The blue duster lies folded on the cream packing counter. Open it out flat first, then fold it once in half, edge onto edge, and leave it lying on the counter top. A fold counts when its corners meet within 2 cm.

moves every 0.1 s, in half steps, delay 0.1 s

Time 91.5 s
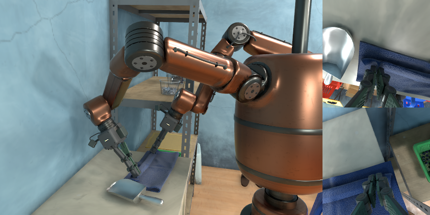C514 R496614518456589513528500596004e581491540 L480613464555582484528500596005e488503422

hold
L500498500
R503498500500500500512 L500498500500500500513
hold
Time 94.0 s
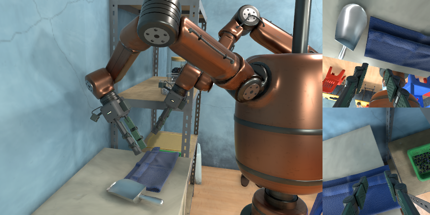C514 R500589517456589513528500596043e589473543 L483589464555582484528500596042e498486420

R524558472502500506500 L527558501505500519500
R532578460502500509512 L537580503506500526506
R536594456502500509500 L541594505507500530500
R535600458502498512500 L539598506509500532500
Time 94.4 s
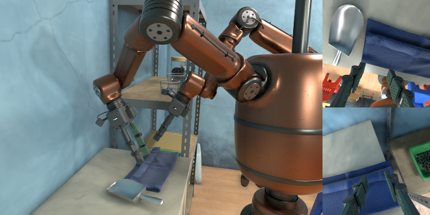C514 R503599512453587514528500596046e586477539 L487599464546588486528501596054e499484420

R524594467501498510500 L528592508509500529500
R507582481502498509500 L512578508511500525500
R488562492501500507500 L491560511508500519500
R470544505502500506500 L470542514506500513500
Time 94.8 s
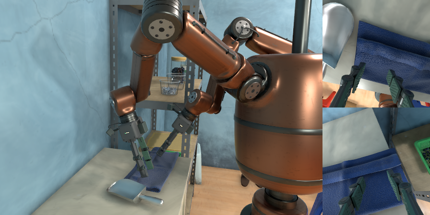C514 R506612508449585515528500596055e582488538 L490612465533594490528500596054e499484420

R455524512 L450524518
R443510516e490532501 L437510522
R436500520e489538515 L430500522
R433494520e491540526 L428492524
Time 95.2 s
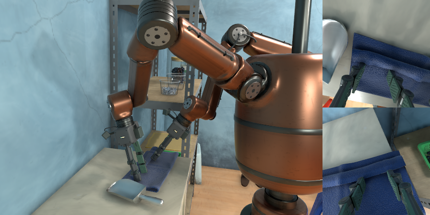C514 R498615510448584516528500596055e580494538 L481615468530595491528500596054e496489421

R439484520e493536532 L434480521
R449472517 L445466518
R475448511 L465446511
R500424506500500500500 L488428505
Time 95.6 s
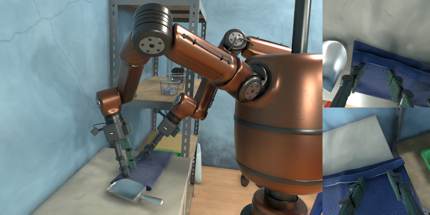C514 R489612513448584515528500596055e579497542 L472611471530595491528500596054e494492421

R530410495497500497500 L512412495
R552406490498500494500 L529404491
R555420488496500493500 L533414490
R549438490498500491500 L529432491e542452485
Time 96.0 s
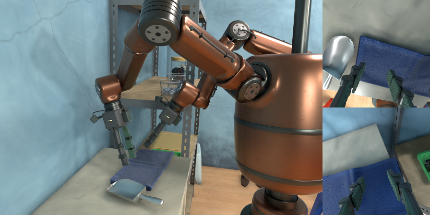C514 R495599512449585514528500596055e583485545 L474598470529595491528500596054e500482420

R533462493 L520458493
hold
hold
hold
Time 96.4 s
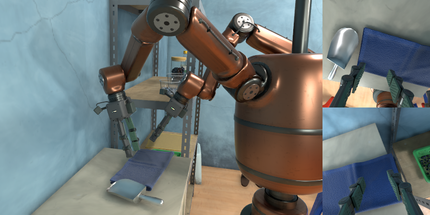C514 R499594511452587514528500596055e585481546 L477593469530595491528500596054e504479418

hold
R507516505499500498482
R516538510499500498466
R531570518498500494500e488532513
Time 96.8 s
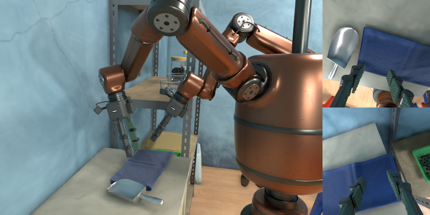C514 R499596511452587514528500596048e585482546 L477593469530595491528500596054e504479418

R541594523498500494500e484542516
R539598522499500493500e483550517
R534592519498500494500e483552517
R522568510e485544510
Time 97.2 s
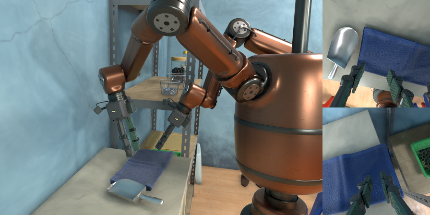C514 R505610514455588513528500596021e583488549 L477593469530595491528500596054e504479418

R514546507e491530508
R507524502e494518502
Re497510503
hold
